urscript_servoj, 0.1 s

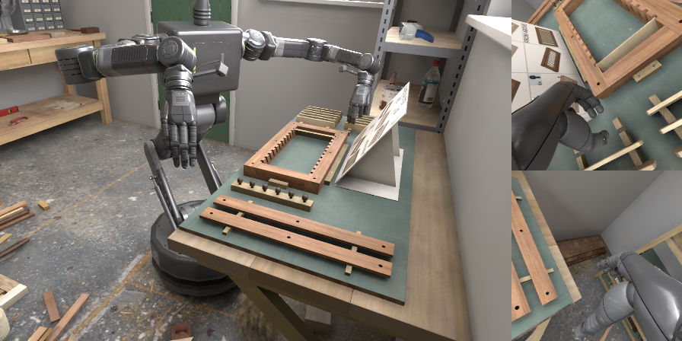R joints 97 54 -81 92 -121 82 -118, 591 -334 986, 0 0 -100, 91 -41 0, 96, tips 15 -12 123, 21 106 124, 4 106 125, -13 107 122, -28 104 102. L joints 56 83 -52 87 108 -76 -61, 407 494 872, -11 17 -98, -49 85 20, 29, tips 15 -25 124, 23 -68 125, 6 -68 125, -9 -40 66, -21 -39 60. Torso joints 241. Base. Camera 1270 -648 1333, -70 53 -47, 58 81 5
servoj([1.6945, 0.9430, -1.4215, 1.6139, -2.1107, 1.4385, -2.0584]) # right
rq_move(0) # right
set_thumb([0.015, -0.012, 0.123]) # right
set_index([0.021, 0.106, 0.124]) # right
set_middle([0.004, 0.106, 0.125]) # right
set_ring([-0.013, 0.107, 0.122]) # right
set_little([-0.028, 0.104, 0.102]) # right
servoj([0.9708, 1.4504, -0.9020, 1.5102, 1.8834, -1.3273, -1.0588]) # left
rq_move(179) # left
set_thumb([0.015, -0.025, 0.124]) # left
set_index([0.023, -0.068, 0.125]) # left
set_middle([0.006, -0.068, 0.125]) # left
set_ring([-0.009, -0.040, 0.066]) # left
set_little([-0.021, -0.039, 0.060]) # left
set_torso([0.241])
set_base([0.000, 0.000, 0.0000])

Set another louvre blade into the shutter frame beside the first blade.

servoj([0.9766, 1.4033, -0.8684, 1.2437, 1.9566, -1.3977, -1.2776]) # left
rq_move(180) # left
set_index([0.024, -0.068, 0.126]) # left
set_ring([-0.010, -0.040, 0.066]) # left
set_base([0.000, 0.000, 0.0001])
